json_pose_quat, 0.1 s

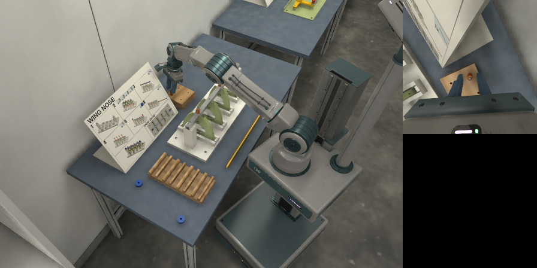R 138 -686 84, 20 -3 -98, -10 -100 1, 32. Base. Camera 829 341 1255, -41 -47 -78, -75 66 0
{"arm": {"position": [0.138, -0.686, 0.084], "rotation": [0.008, 0.994, -0.049, 0.102], "gripper": 0.032}, "base": [0.000, 0.000, 0.000]}

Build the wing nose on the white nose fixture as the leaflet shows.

{"arm": {"position": [0.138, -0.686, 0.066], "rotation": [0.009, 0.994, -0.049, 0.101]}}
